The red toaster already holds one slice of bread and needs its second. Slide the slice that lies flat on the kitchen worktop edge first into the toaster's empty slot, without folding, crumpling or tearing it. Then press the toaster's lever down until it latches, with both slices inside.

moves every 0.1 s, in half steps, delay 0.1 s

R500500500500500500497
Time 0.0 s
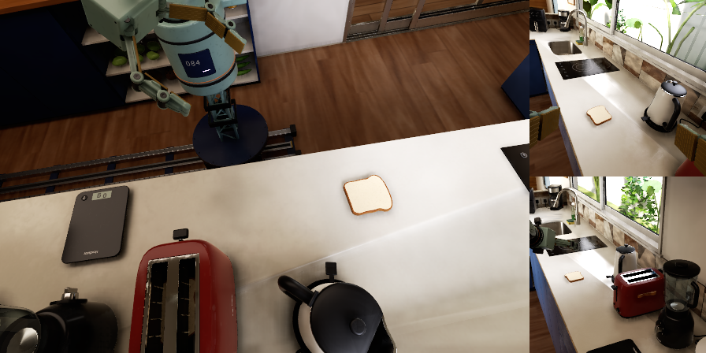C561 R469589354574552456449499414176e409443449

R511506497504500501500
R527516493510500503492
R551532488517502507500
R571546485521502512486
R583554480525506515500
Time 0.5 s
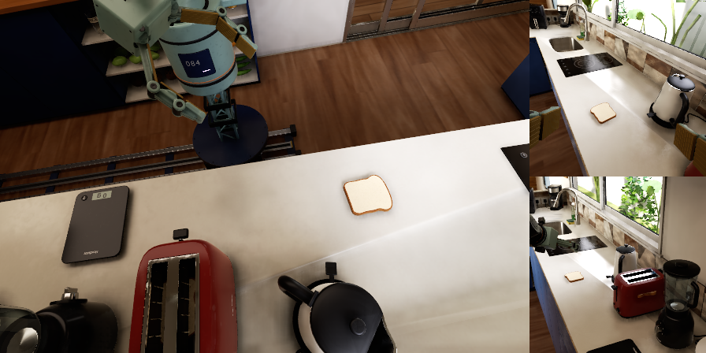C561 R476594352572557460449505414169e412444446

R587560479526510518493
R587560479526516518500
R589560480524520519494
R589560480519522520500
R589560480515524521494
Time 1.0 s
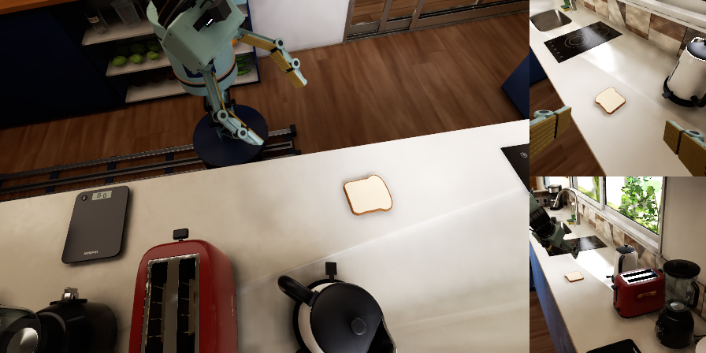C561 R499609346558575469438515423150e429448439

R587562479511528520500
R585562479508532517497
R580558481502532515500
R572552481499528512500
R563546485499524510500
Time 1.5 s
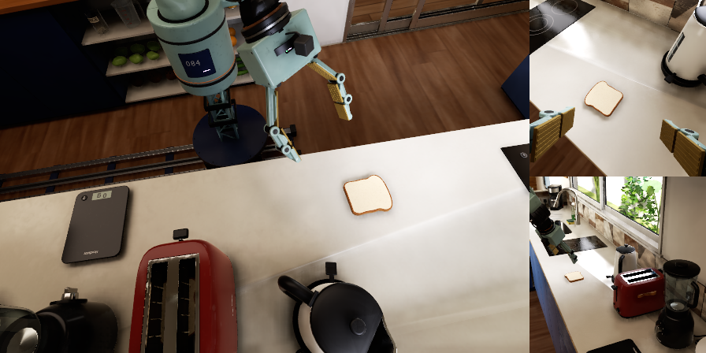C561 R520626341537586464419511442140e453456432

R552536484498522508500
R541526487496518505500
R535520487497514503500
R533520487495512503500
R537526488495514503500
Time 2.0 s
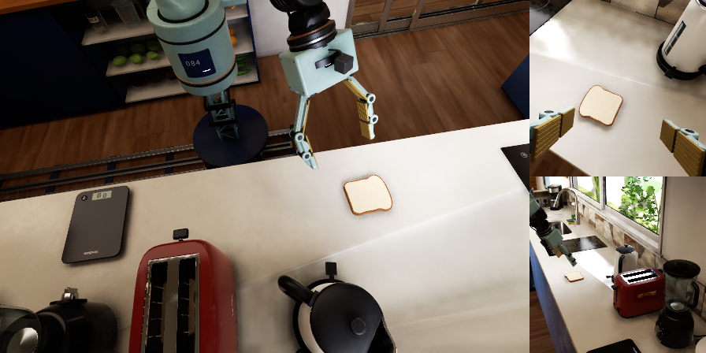C561 R531635338526587458410505456140e469464429

R552538486491520502500
R565556483489526503500
R575568478485528502500
R572570481485526502500
R554554486486520498500
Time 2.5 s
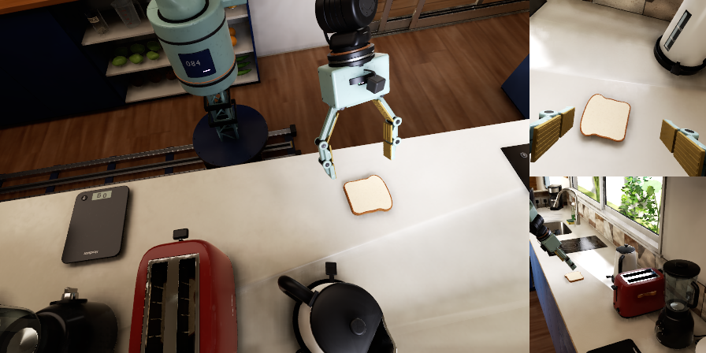C561 R547650334513584447403500476140e492480425

R538540490488514497500
R518522495492506498500
R507508498
hold
hold
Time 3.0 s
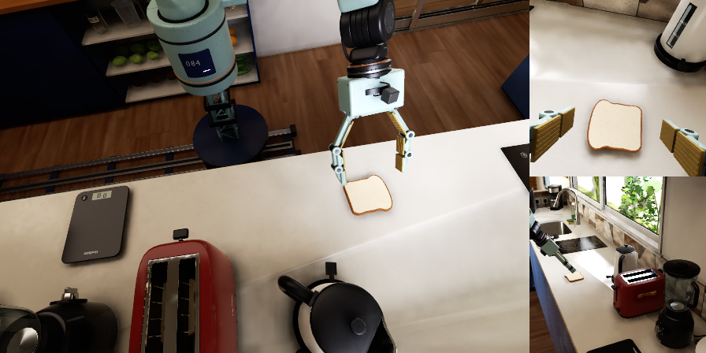C561 R553656333510581442402500483140e500487424

R502522494
R503546488500500500495
R504564485
R504564485498500499490
R503552488
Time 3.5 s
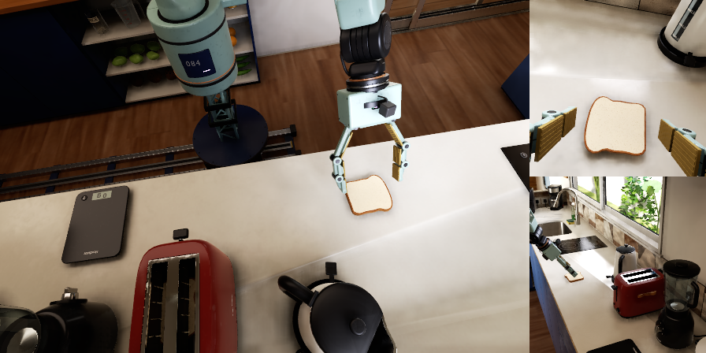C561 R553667330510581442401500483130e504495419

R503542490
R501522496
hold
hold
R500500500500500500475
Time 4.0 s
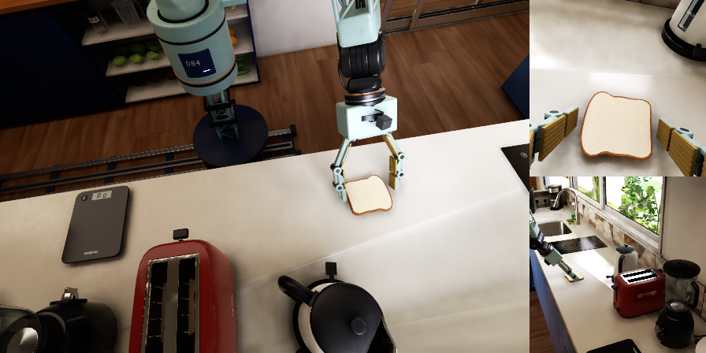C561 R554673329510580441402500483130e506500416

hold
hold
hold
hold
hold
R501500502
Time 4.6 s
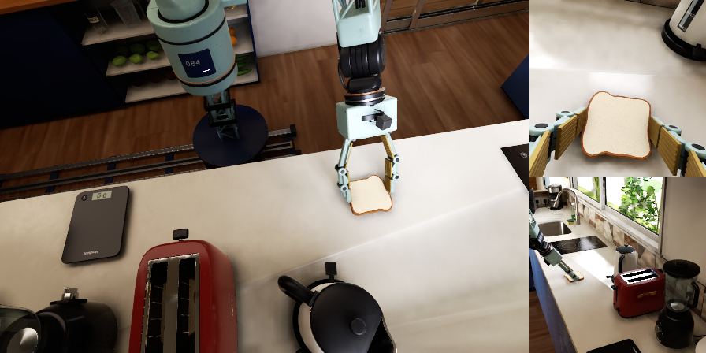C561 R554673329510580441402500483105e506500416

R502500513502498501500
R507500527
R511500547500494500500
R515502565500492500500
R517500580502490501500
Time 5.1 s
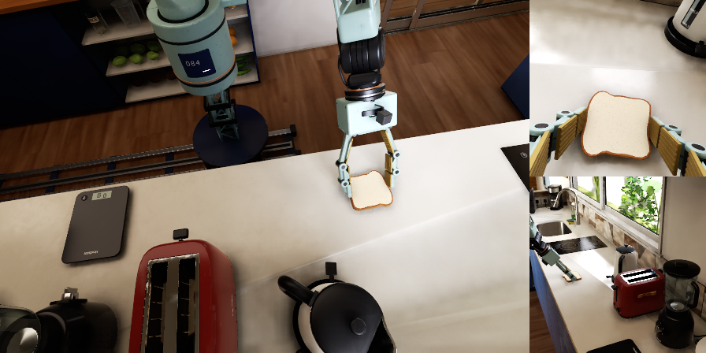C561 R555673334511581442402500481105e508498419

R520500589502488501500
R521502593502488501500
R521502593504488501500
R520500583504490501500
R517500571504492501500
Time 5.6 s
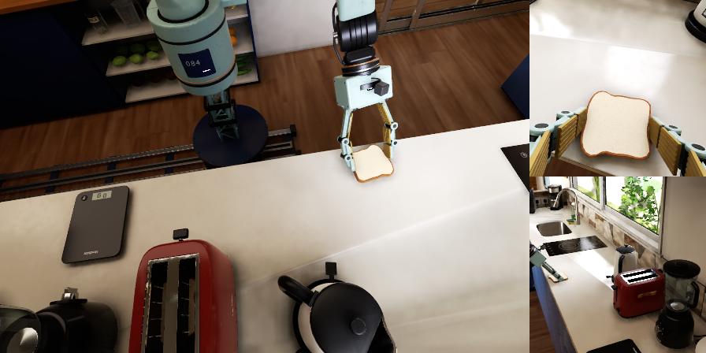C561 R560673356517581444404500471105e513494430

R512502551504494501500
R507502533502496501500
R501502517
hold
hold
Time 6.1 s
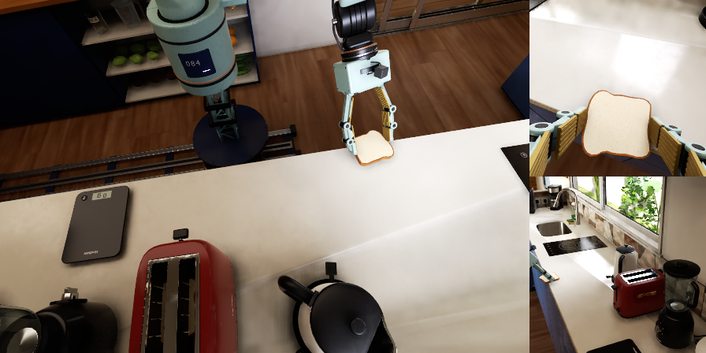C561 R563673369520581445406500466105e516492437

R501500498
R502500501502500501539
R500500500
hold
hold
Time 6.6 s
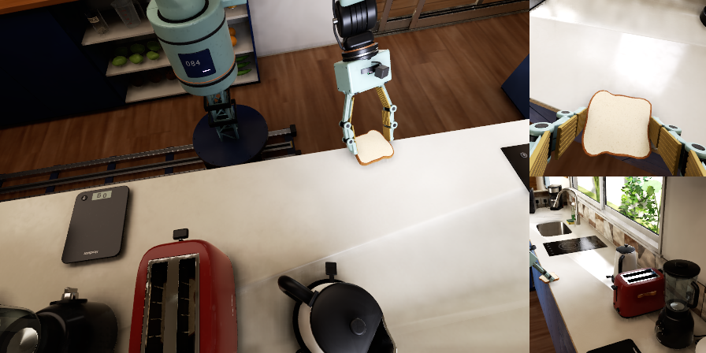C561 R563673369519582446406500466112e515492437

hold
hold
hold
R501500504498498501500
R501498511496496507500
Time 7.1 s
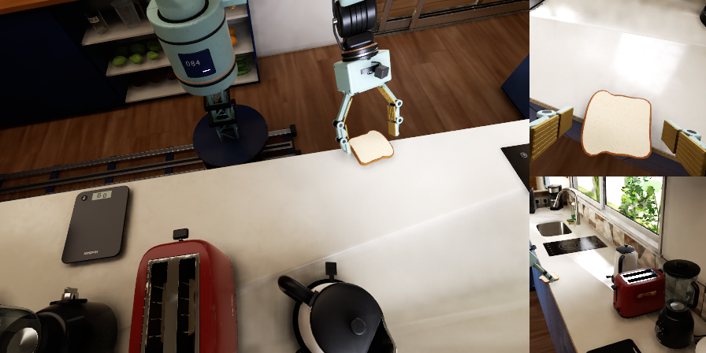C561 R563673369519582446406500466144e516492437

R501496519494494515500
R500496523490492520500
R499498525486490527500
R501500525483490530500
R500500521482490534500
